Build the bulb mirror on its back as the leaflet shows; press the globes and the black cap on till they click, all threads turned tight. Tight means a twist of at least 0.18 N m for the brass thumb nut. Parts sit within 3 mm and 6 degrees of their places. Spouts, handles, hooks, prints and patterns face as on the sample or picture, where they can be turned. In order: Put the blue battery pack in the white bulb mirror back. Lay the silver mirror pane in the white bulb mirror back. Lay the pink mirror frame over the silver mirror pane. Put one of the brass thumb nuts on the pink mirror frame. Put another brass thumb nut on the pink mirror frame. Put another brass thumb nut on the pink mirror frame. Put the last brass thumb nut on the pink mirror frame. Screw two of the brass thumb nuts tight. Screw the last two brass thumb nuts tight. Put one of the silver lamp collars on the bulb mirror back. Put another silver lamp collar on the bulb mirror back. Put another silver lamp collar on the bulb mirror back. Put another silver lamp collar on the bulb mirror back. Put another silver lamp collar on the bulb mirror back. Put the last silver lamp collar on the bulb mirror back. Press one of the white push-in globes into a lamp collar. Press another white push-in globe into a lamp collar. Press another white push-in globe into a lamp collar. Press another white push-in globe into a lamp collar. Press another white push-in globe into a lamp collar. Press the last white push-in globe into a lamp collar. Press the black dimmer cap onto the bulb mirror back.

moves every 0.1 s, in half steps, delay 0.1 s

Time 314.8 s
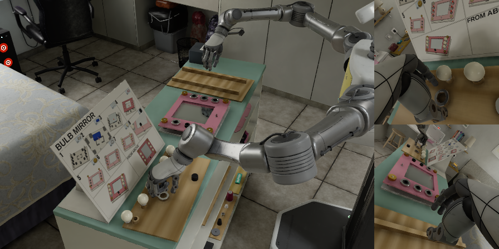C536 R530700642489598487438483423036t514525634i526577636m506576635r489544571e636649674 L479724463499600499595501532031t513483634i516419636m507453580r489456571e559639408

Lt501497500i500506500
Lt501496500i500506500
Lt501496500i500506499
Lt501496500i500507499
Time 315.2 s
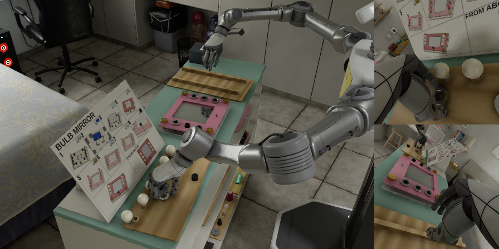C536 R530700642489598487438483423036t514525634i526577636m506576635r489544571e636649674 L479725463499600499595501532026t513481634i516424636m507453580r489456571e558640408

Lt501496500
Lt500499500i500501500
Lt500495499i500503499m500500498r500500498
Lt500495499m500500496r500500497
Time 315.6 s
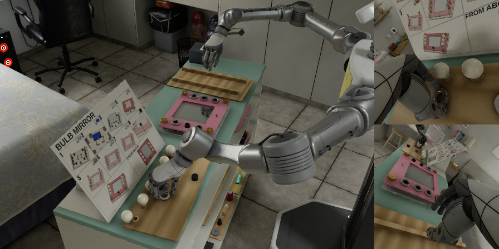C536 R530700642489598487438483423036t514525634i526577636m506576635r489544571e636649673 L479725463499600500595501532022t514479634i516429635m507453580r489456571e558640408

L502498501t500494499i500505499r500500497
L502478501m500500497r500500497
L502454501499504502500m500500497r500500497
L505432509500516500500t500495500i501505499r500499497
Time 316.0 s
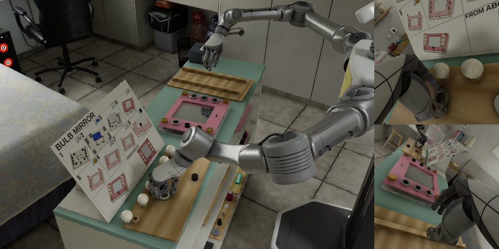C536 R529700642489598487438483423036t514525634i526577636m506576635r489544571e636649673 L479724463499600499595501532021t514478634i516429635m507453576r489456568e558639408

L508420521500528500500t500495500m500500498
L512420543500536500500
L515428559500538500500
L517442574501540498500e494474513
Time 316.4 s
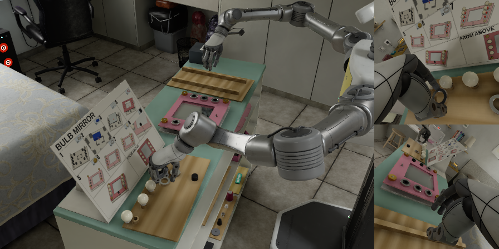C536 R530699642489598487438483423036t514525634i526577636m506576635r489544571e636649674 L480709467498600499599502516021t514478634i516429635m507453573r489455565e562633405

L521452580501540498500
L522460587500540500500
L523466589500540500500
L523474589501540498500
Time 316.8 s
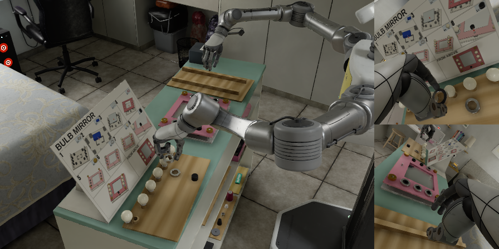C536 R530700642489598487438483423036t514525634i526577636m506576635r489544571e636649673 L483700482499600500600501490021t514478634i516429635m507453573r489455565e561629408

L522480591501540498500
L522486591500540500500
L522488591502540501500e465496543
L524492592503538499500e465494548
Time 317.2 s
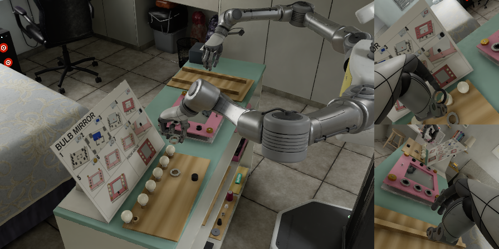C536 R530700642489598487438483423036t514525634i526577636m506576635r489544571e636649674 L488695503499600499591500459021t514478634i516429635m507453573r489455565e555628415

L524496592501538498500e463496553
L524502592500540500500e461502557
L522504591502540501500e462504560
L522510591502540501500
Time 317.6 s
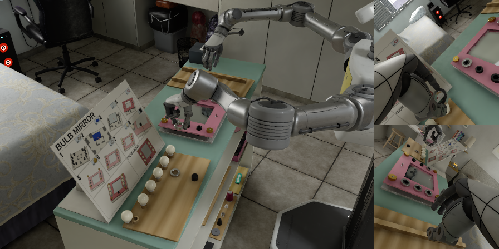C536 R530700642489598487438483423036t514525634i526577636m506576635r489544571e636649674 L493695523500600500576500435021t514478634i516429635m507453573r489455565e548627425

L523516589500540500500
L524524588500540500500
L522534582500538500500
L518548567503536499500
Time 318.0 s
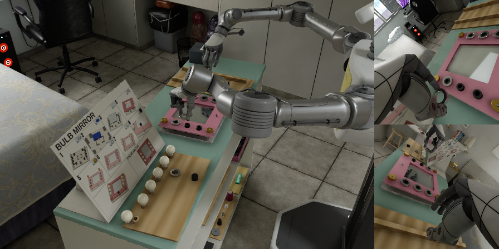C536 R530700642489598487438483423036t514525634i526577636m506576635r489544571e636649674 L497698542500600499553500416021t514478634i516429635m507453573r489455565e540629438

L513558550502534501500e476530553
L508558526502522501500t500495499e483528538
L504550506
L502528496
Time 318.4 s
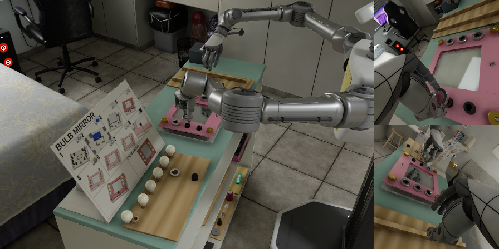C536 R530700642489598487438483423036t514525634i526577636m506576635r489544571e636649674 L500710553500600500533500406021t514478634i516429635m507453573r489455565e536634449

hold
L503500497500500500500
hold
Lt500495499
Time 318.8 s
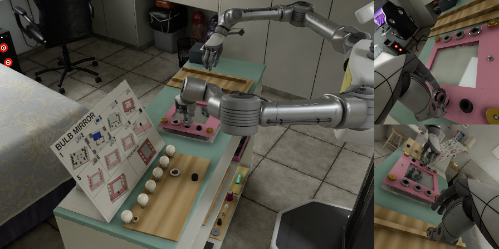C536 R530700642489598487438483423036t514525634i526577636m506576635r489544571e636649674 L500714553500600500532500405021t514478634i516429635m507453573r489455565e535637449

Lt500495499
L503504499t500495499
L503510497t500495499
L503516497t500495499
L503516499t500495499
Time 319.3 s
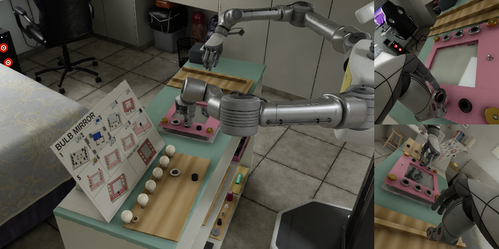C536 R530700642489598487438483423036t514525634i526577636m506576635r489544571e636649674 L500715553500600500533500405021t514478634i516429635m507453573r489455565e535638449

L503510499t500495500
L503504499t500495500
Lt500494499
Lt500494499
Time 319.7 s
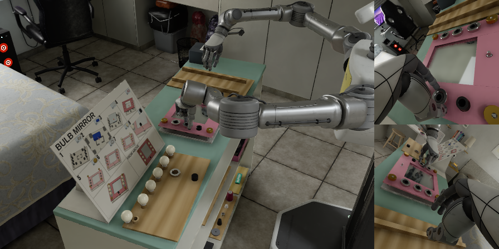C536 R530700642489598487438483423036t514525634i526577636m506576635r489544571e636649674 L500717553500600500533500405021t514478634i517429635m507453573r489455565e535639449

Lt500496499i501503499
Lt500499500i500501500
L501498498500502500500t500501500i500499500
hold
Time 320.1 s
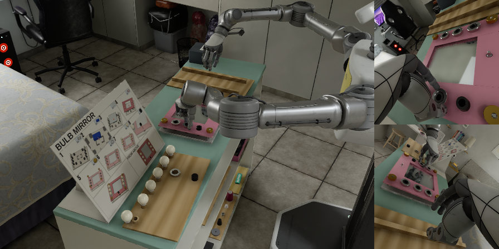C536 R530700642489598487438483423036t514525634i526577636m506576635r489544571e636649674 L500717553500600500533500405022t514479634i517429635m507453573r489455565e535639449

Lt500501500i500499500
Lt500501500i500499500
L503496499500502500500t500503500i500497500
L503478499500500500500t500504500i500492500m500500502r500501502
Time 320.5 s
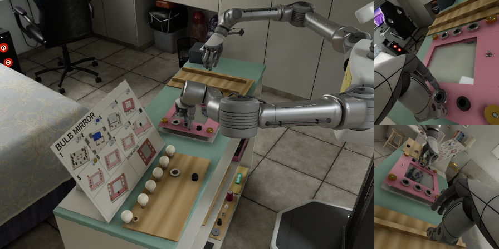C536 R530700642489598487438483423036t514525634i526577636m506576635r489544571e636649674 L500717553500600500532500405024t514480634i517428635m507453573r489455565e535639449

L502456496500494500500t500502500i500492500m500501503r500501504
L499444482500480500500t500499500m500500505r500501505
L496444465500470500500m500500505
L492456446500464500500t500497500r500500503
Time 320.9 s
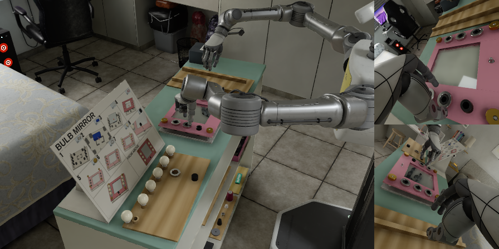C536 R530700642489598487438483423036t514525634i526577636m506576635r489544571e636649674 L500710552500600500537500407030t513483634i517420635m507453576r489456568e536635447

L488466433500462500500
L487476426500460500500
L488482424500460500500e523490453
L488490424500460500500
